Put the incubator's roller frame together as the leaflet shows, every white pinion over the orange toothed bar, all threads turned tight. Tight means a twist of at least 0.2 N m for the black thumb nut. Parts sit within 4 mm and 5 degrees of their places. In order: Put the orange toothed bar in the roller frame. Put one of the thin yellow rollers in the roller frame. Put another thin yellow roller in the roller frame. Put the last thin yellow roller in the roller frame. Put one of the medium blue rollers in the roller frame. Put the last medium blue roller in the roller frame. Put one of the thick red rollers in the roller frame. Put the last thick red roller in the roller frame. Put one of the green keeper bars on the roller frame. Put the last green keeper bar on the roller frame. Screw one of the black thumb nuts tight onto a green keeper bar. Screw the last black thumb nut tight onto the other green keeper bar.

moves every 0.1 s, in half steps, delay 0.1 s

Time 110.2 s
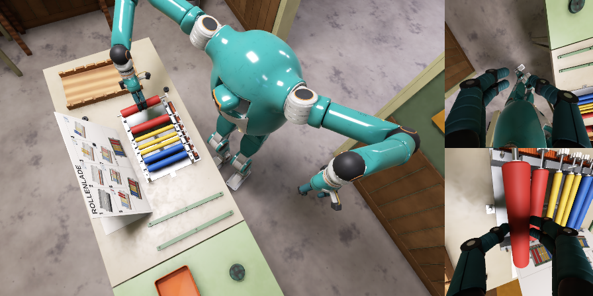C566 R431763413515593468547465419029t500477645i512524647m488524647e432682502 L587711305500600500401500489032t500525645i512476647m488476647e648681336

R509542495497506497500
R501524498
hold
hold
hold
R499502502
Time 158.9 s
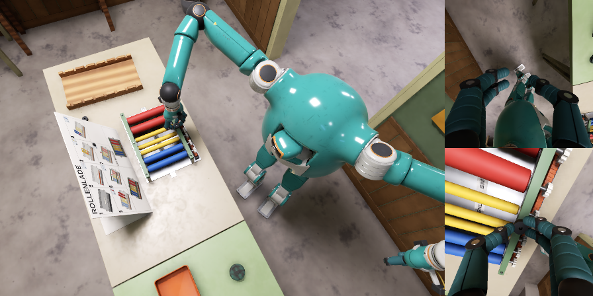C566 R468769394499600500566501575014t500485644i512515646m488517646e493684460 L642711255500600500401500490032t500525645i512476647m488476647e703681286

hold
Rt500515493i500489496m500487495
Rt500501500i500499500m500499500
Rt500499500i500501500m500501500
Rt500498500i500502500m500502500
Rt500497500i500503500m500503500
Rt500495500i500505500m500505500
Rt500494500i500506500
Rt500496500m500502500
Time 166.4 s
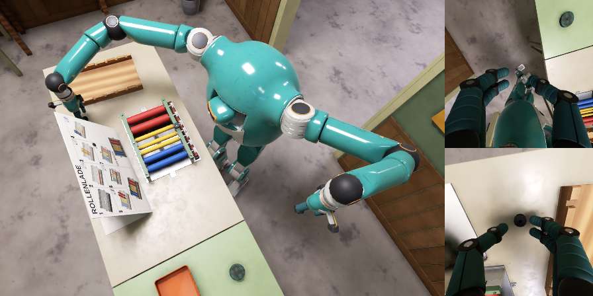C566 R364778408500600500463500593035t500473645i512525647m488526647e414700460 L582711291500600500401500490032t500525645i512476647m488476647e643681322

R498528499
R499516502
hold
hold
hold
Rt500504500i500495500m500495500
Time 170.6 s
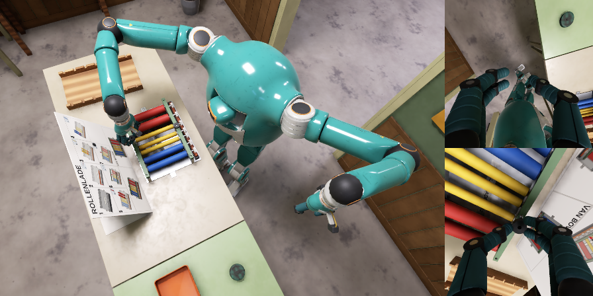C566 R426762373500600500447500415016t500482645i512515646m488515646e414694447 L582711291500600500401500490032t500525645i512476647m488476647e643681322

R500506500
hold
hold
R499502502
R499508502
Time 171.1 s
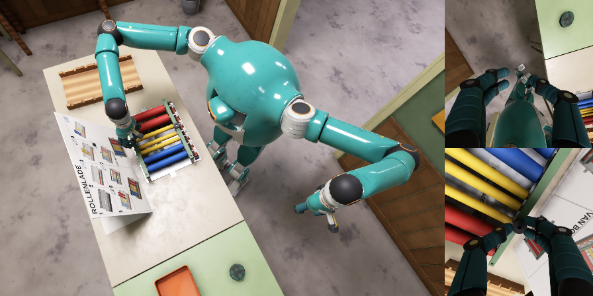C566 R426765373500600499449499414016t500482645i512515646m488515646e414695446 L582711291500600500401500490032t500525645i512476647m488476647e643681322

R498512499
R498512499
R500510500
R500510500
R500508500
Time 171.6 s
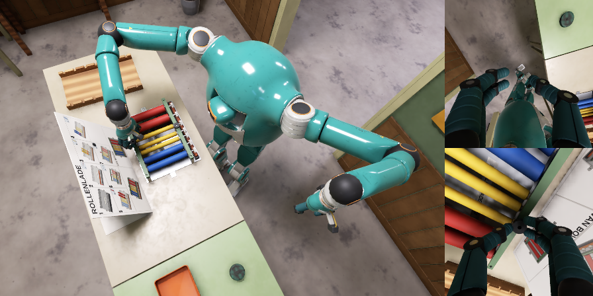C566 R425767373500600499449499414016t500482645i512515646m488515646e414696446 L582711291500600500401500490032t500525645i512476647m488476647e643681322

hold
R500500500
hold
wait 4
R503500499500544500500
R503500499500586500500
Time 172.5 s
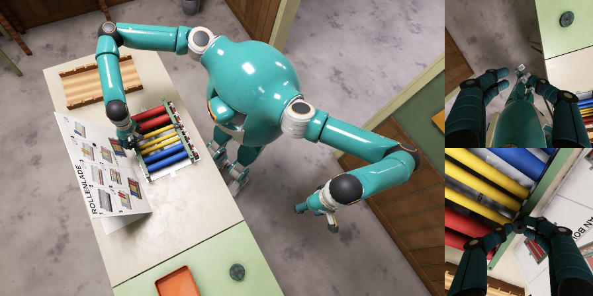C566 R425768373500600499449499414016t500482645i512515646m488515646e414697446 L582711291500600500401500490032t500525645i512476647m488476647e643681322

R503500499500602500500
R503500499500604500500
R501500498500604500500e501494498
R500500500500604500500
R500500500500604500500
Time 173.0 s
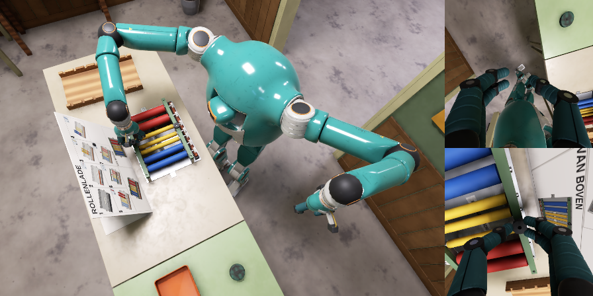C566 R426768373500600499401499485016t500482645i512515646m488515646e414697446 L582711291500600500401500490032t500525645i512476647m488476647e643681322

R501500498500604500500
R501500498500604500500
R500500500500596500500e501494498
R500500500500560500500
R500500500500522500500
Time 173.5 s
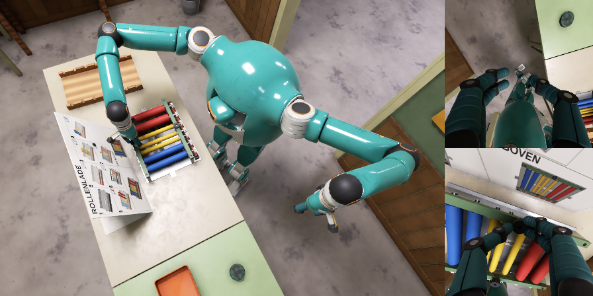C566 R425768372500600500429500571016t500482645i512515646m488515646e414696446 L582711291500600500401500490032t500525645i512476647m488476647e643681322

hold
hold
R498500504500500500500t500511495i500492497m500492497
R495500507t500504499i500497499m500497499
R491500511t500499500i500501500m500501500
R484502513t500499500i500503500m500503500
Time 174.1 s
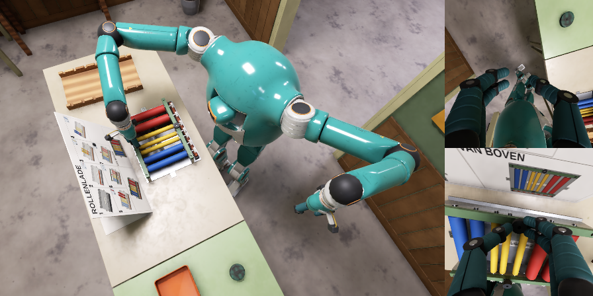C566 R425768373500600499437500577017t500481645i512515646m488515646e414696446 L582711291500600500401500490032t500525645i512476647m488476647e643681322

R466502499t500499499i500504500m500504500
R455502479t500500499i500505500m500505500
R477502462t500499499i500508501m500508501
R519500456
R549498481m500505500
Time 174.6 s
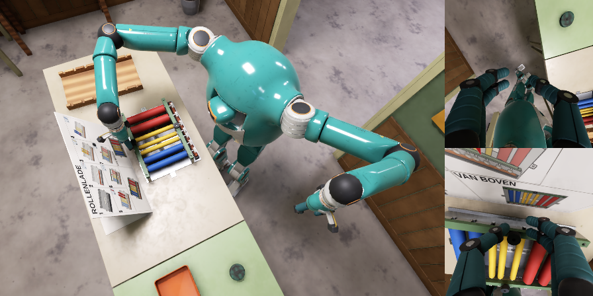C566 R419768370500600500437500578028t500476645i512521646m488521646e414697443 L582711291500600500401500490032t500525645i512476647m488476647e643681322

R558500516i500503500m500503500
R558502542
R546500550m500490498
R519500553i500494499m500494499
R479500545i500494499m500498500e501486550
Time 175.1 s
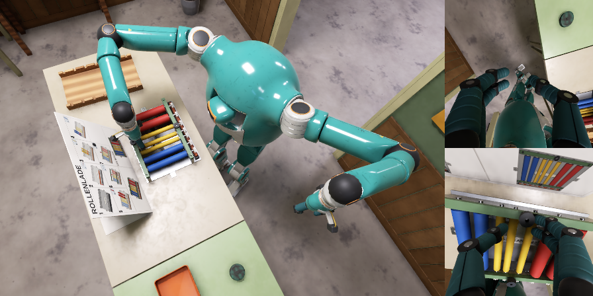C566 R431768373499600500437500577038t500473645i512531647m488527647e414696445 L582711291500600500401500490032t500525645i512476647m488476647e643681322

R451502519
R443500485i500499500m500501500
R447498461
R450500449
R482502449t500508499
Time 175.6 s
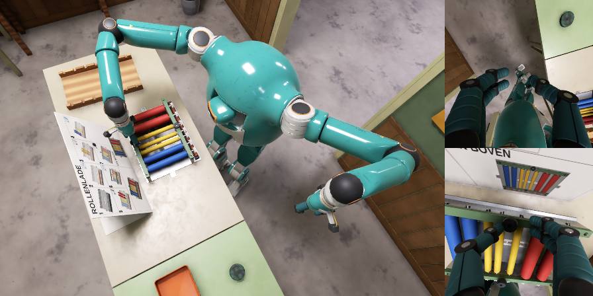C566 R422768375500600499436501577042t500466646i512526646m488526646e414696448 L583711291500600500401500490032t500525645i512476647m488476647e643681322

R522500453t500503500
R549498481t500501500
R558500516t500499500
R558502542
R548500551m500490499
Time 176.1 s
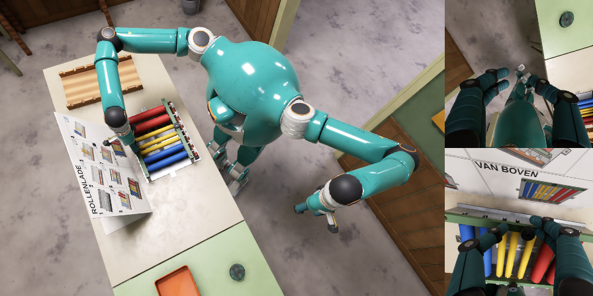C566 R426768368499600500437500577039t500473645i512526647m488535647e414697441 L582711291500600500401500490032t500525645i512476647m488476647e643681322

R519500553e502486546
R479500545i500494499m500498500
R451502519i500498500
R443504487m500501500
R447500461i500501500
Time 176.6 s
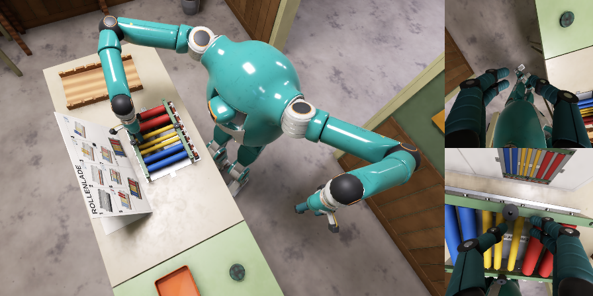C566 R427768379499600499437500577035t500473645i512525647m488525646e414695451 L582711291500600500401500490032t500525645i512476647m488476647e643681322

R451498447t500504500
R483500447t500509499
R522500453t500504500
R548498483t500501500
R558498516
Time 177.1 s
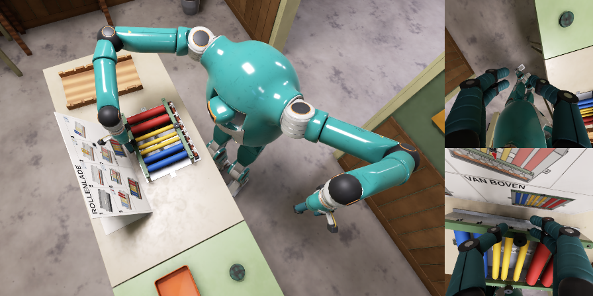C566 R421768367500600500437500577035t500474646i512526647m488526647e414697441 L582711291500600500401500490032t500525645i512476647m488476647e643681322

R557500539
R547502548m500490499e498486536
R519502553i500493499m500494499
R480500548i500493499m500498500
R451498519i500498500
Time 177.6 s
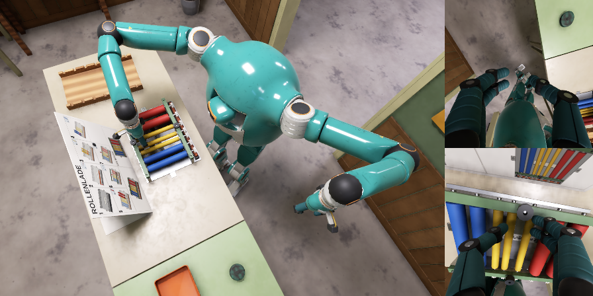C566 R432768376499600499437500577036t500473646i512528647m488526647e414695447 L582711291500600500401500490032t500525645i512476647m488476647e643681322

R443502487m500501500
R447502461
R450500449t500504499
R482502449t500508498
R524500454t500503499
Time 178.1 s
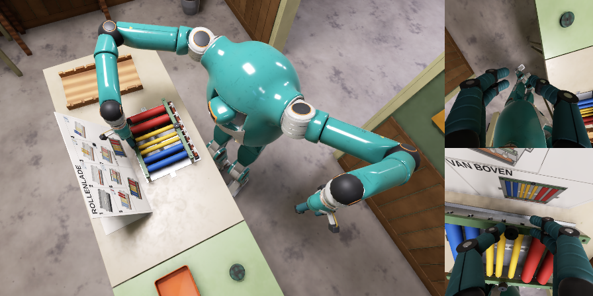C566 R419768372500600500437500577038t500471646i512526647m488526647e414697446 L582711291500600500401500490032t500525645i512476647m488476647e643681322

R549498481
R558498516t500499500
R557500539e500488526
R547500548m500490499e500486537
R519502553m500494499
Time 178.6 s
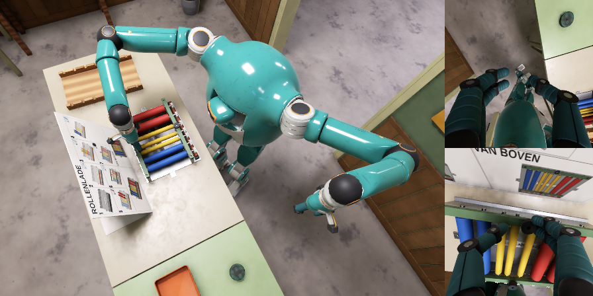C566 R429768370499600500437500577041t500473645i512532648m488530647e414696443 L582711291500600500401500490032t500525645i512476647m488476647e643681322

R480502548i500492498m500498499
R451500519i500498499m500501500
R443500485m500501500
R447500461
R450500449
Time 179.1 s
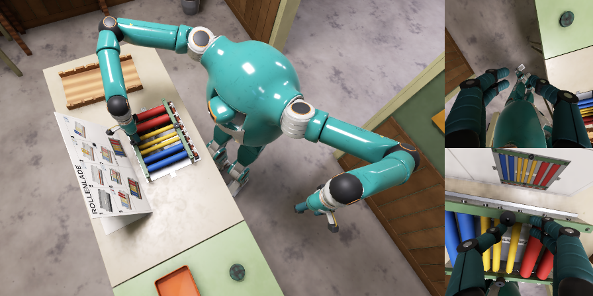C566 R425768377501600500436501577039t500469646i512525646m488526646e414695450 L582711292500600500401500490032t500525645i512476647m488476647e643681322

R482502449t500508499
R524500454
R549498481t500501500
R558500516e501488507
R559500540
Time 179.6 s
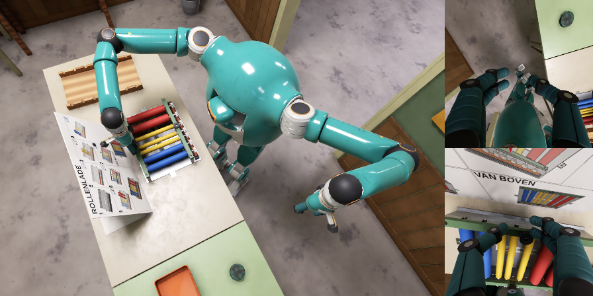C566 R423768366499600500437500577037t500473645i512526646m488529647e414697440 L582711291500600500401500490032t500525645i512476647m488476647e643681322

R547500548m500490499
R519502553
R480500548i500493499m500498500
R453500519i500498500
R443502487m500501500
